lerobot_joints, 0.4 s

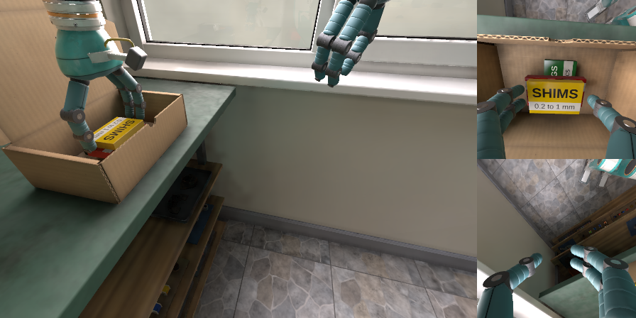R joints 52 85 -37 118 86 -83 -60, 422 -335 942, 15 5 -99, -27 96 1, 43, tips 0 -31 146, 12 30 147, -12 29 147. L joints 99 18 -92 50 97 -75 11, 574 7 854, 4 6 -100, -76 65 1, 96, tips 0 57 146, 12 -57 146, -12 -56 147. Torso joints 471. Base. Head -27 38. Camera 185 -39 1034, 70 -36 -62, -45 -89 0
{"right_j1.pos": 51.7, "right_j2.pos": 85.1, "right_j3.pos": -37.2, "right_j4.pos": 118.3, "right_j5.pos": 85.7, "right_j6.pos": -82.7, "right_j7.pos": -59.9, "right_grip.pos": 34, "right_thumb_x.pos": 0.0, "right_thumb_y.pos": -30.7, "right_thumb_z.pos": 145.8, "right_index_x.pos": 11.5, "right_index_y.pos": 29.9, "right_index_z.pos": 146.5, "right_middle_x.pos": -11.5, "right_middle_y.pos": 29.3, "right_middle_z.pos": 147.0, "left_j1.pos": 99.5, "left_j2.pos": 18.2, "left_j3.pos": -92.5, "left_j4.pos": 50.4, "left_j5.pos": 97.0, "left_j6.pos": -75.1, "left_j7.pos": 11.2, "left_grip.pos": 76, "left_thumb_x.pos": 0.0, "left_thumb_y.pos": 57.1, "left_thumb_z.pos": 145.8, "left_index_x.pos": 11.5, "left_index_y.pos": -56.7, "left_index_z.pos": 146.4, "left_middle_x.pos": -11.5, "left_middle_y.pos": -56.2, "left_middle_z.pos": 146.6, "t1.pos": 471.1, "forward.pos": 0.0, "left.pos": 0.0, "turn_left.pos": 0.0, "pan.pos": -27.0, "tilt.pos": 38.0}

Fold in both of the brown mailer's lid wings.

{"right_j1.pos": 53.8, "right_j2.pos": 81.8, "right_j3.pos": -37.1, "right_j4.pos": 112.7, "right_j5.pos": 85.5, "right_j6.pos": -81.4, "right_j7.pos": -70.7, "right_grip.pos": 34, "right_thumb_x.pos": 0.0, "right_thumb_y.pos": -30.8, "right_thumb_z.pos": 145.7, "right_index_x.pos": 11.5, "right_index_y.pos": 30.0, "right_index_z.pos": 146.5, "right_middle_x.pos": -11.5, "right_middle_y.pos": 29.4, "right_middle_z.pos": 147.0, "left_j1.pos": 105.4, "left_j2.pos": 25.5, "left_j3.pos": -91.0, "left_j4.pos": 64.2, "left_j5.pos": 95.8, "left_j6.pos": -76.1, "left_j7.pos": 2.5, "left_grip.pos": 52, "left_thumb_x.pos": 0.0, "left_thumb_y.pos": 44.3, "left_thumb_z.pos": 145.9, "left_index_x.pos": 11.5, "left_index_y.pos": -36.0, "left_index_z.pos": 146.4, "left_middle_x.pos": -11.5, "left_middle_y.pos": -36.2, "left_middle_z.pos": 146.6, "t1.pos": 471.6, "forward.pos": 0.0, "left.pos": -0.2, "turn_left.pos": 0.0, "pan.pos": -27.0, "tilt.pos": 38.0}
